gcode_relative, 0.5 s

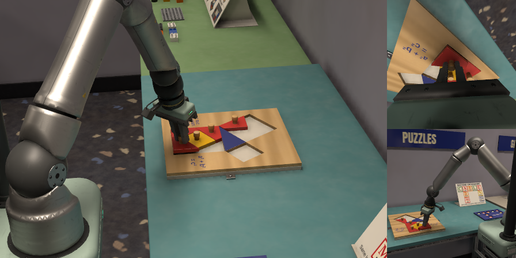R 346 455 43, 16 17 -97, -72 70 0, 16. Base. Camera 264 -1077 913, 7 87 -48, 99 -9 -3

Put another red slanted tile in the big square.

G91 G1 X-0.5 Y-0.2 Z-12.2 A0.0 B0.0 C0.0 S0.3
